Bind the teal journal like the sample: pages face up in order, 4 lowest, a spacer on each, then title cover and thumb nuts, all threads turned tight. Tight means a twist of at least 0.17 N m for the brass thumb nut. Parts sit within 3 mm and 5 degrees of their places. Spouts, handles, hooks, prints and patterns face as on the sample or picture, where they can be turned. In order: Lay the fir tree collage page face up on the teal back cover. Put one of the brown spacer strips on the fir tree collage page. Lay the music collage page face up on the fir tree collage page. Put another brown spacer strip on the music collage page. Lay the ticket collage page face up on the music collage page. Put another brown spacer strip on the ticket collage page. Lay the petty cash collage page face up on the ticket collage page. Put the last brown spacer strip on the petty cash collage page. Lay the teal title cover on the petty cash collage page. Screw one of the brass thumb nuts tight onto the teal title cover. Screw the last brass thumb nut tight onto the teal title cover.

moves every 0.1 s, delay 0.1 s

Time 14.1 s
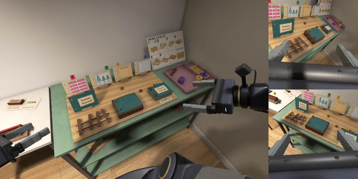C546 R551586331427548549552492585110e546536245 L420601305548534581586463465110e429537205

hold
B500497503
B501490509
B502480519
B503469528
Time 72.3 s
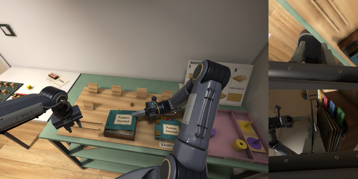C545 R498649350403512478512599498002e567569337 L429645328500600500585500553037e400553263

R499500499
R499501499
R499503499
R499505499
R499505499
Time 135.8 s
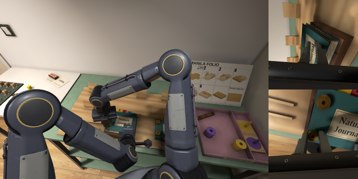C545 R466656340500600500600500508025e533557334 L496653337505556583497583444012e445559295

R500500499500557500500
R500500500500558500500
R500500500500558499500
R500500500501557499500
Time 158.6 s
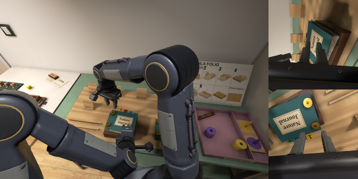C545 R472636357501600500411500546037e521541308 L496643330505556583497583444013e442550285

hold
hold
hold
hold
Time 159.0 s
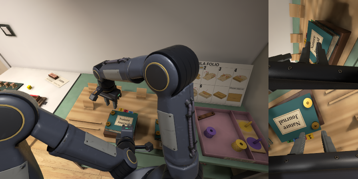C545 R472636357501600501411500546037e521541308 L496643330505556583497583444013e442550285

hold
hold
hold
hold
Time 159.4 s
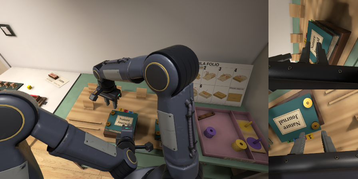C545 R472636357501600501411500546037e521541308 L496643330505556583497583444013e442550285

done
